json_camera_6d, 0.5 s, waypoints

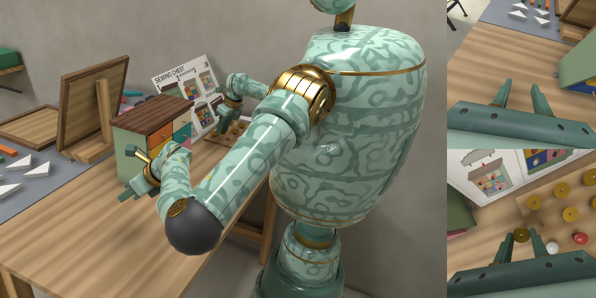R -5 -76 1424, -29 76 58, 60 -33 73, 34. L -254 117 968, -67 43 60, 44 -42 79, 41. Base. Camera 716, 5 -87 -49
{"right": {"position": [-0.005, -0.076, 1.424], "rotation": [-0.743, -0.561, 0.366, 0.604, -0.325, 0.728], "gripper": 0.034}, "left": {"position": [-0.254, 0.117, 0.968], "rotation": [-0.594, -0.799, -0.092, 0.443, -0.421, 0.792], "gripper": 0.041}, "base": [0.000, 0.000, 0.000]}

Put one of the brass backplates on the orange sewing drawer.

{"right": {"position": [-0.073, -0.051, 1.264], "rotation": [-0.501, -0.862, -0.072, 0.503, -0.358, 0.787], "gripper": 0.000}, "left": {"position": [-0.254, 0.117, 0.968], "rotation": [-0.594, -0.799, -0.092, 0.443, -0.421, 0.792], "gripper": 0.041}, "base": [0.000, 0.000, 0.000]}
